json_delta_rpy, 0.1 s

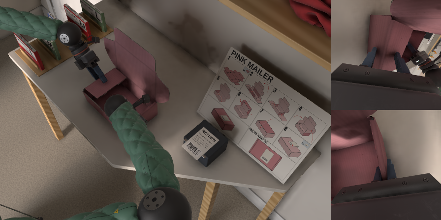R 753 -81 27, 44 3 -90, 7 -100 0, 9. L 735 151 82, 10 -64 -76, 5 -76 65, 50. Base. Camera 347 -704 1185, 36 43 -82, 76 -65 0

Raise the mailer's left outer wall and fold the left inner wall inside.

{"right": {"grip": 0.06}, "left": {"position": {"x": 0.1, "y": -1.6, "z": -1.4}, "rotation": {"roll": 3.5, "pitch": -1.4, "yaw": 0.9}}}
